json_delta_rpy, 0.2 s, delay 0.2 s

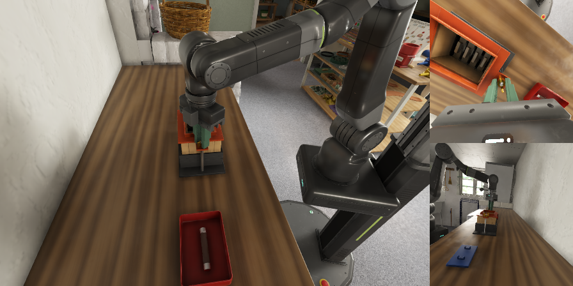R 530 197 128, 0 0 -100, -82 57 0, 17. Base. Camera 435 614 502, 11 -74 -67, -98 -17 3

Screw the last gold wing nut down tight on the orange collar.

{"arm": {"rotation": {"roll": -0.1, "pitch": -0.1, "yaw": -17.5}, "grip": 0.00}}
